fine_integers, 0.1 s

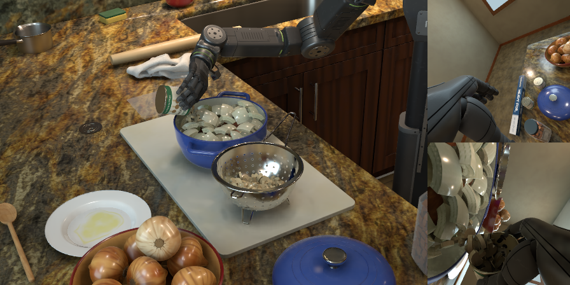R 267 -635 168, 64 -58 -49, 72 68 14, 60, tips 15 5 105, 18 78 106, 3 77 105, -11 76 102, -23 73 92. L 402 -81 600, 0 0 -100, -100 0 0, 81, tips 13 10 103, 18 -89 104, 3 -90 105, -11 -90 102, -24 -88 86. Camera 1559 -98 890, -81 -28 -52, -30 95 -5
26702,-63544,16813,9109,18999,-3513,5975,1515,506,10477,1758,7754,10565,288,7728,10501,-1109,7610,10179,-2338,7261,9218,40237,-8051,59971,22204,-22211,-37,8060,1263,1033,10331,1774,-8902,10426,333,-8952,10525,-1054,-9011,10210,-2364,-8787,8574

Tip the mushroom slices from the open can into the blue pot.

24633,-62977,16597,9053,18959,-3525,4485,1538,3811,9872,1739,6171,10570,305,6560,10399,-1069,7167,10187,-2338,7265,9216,40329,-8190,59929,22202,-22218,-59,8060,1263,1033,10331,1774,-8902,10426,333,-8952,10525,-1054,-9011,10210,-2364,-8787,8574
